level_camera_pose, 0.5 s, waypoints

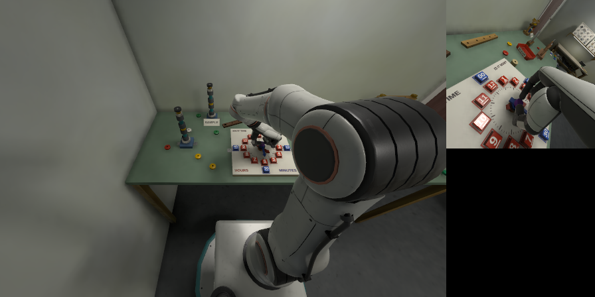R 206 574 507, 3 100 0, 98 -3 18, 6, tips 23 46 155, 25 84 157, 9 64 89, -14 61 79, -32 60 72. Base. Head 0 50. Camera 1409, 0 77 64, 100 0 0
R551644377503600500598497518006t500500500i500500500m500500500r500500500l500500500 B500500500 E500500

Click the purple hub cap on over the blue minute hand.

R551644377503600500598497518010t500496500i500503500l501500501 B500499500 E501500
